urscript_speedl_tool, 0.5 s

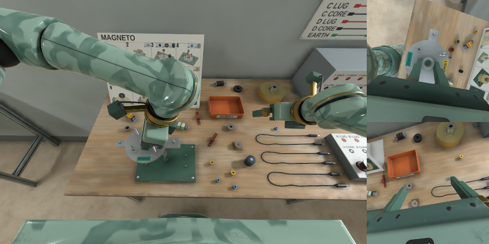R 303 391 305, 1 82 57, 100 0 -1, 110. L -101 362 192, -41 91 0, -2 0 100, 29. Base. Head 0 55. Camera 539, 0 82 57, 100 0 0

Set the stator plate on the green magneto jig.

speedl(in_tool([0.000, 0.000, 0.000, 0.00, 0.00, 0.00]), a=5) # right
rq_move(0) # right
speedl(in_tool([-0.090, -0.005, 0.017, -0.02, 0.00, 0.07]), a=5) # left
rq_move(210) # left
set_base([0.000, 0.000, 0.000])
set_head([0.00, 0.00])
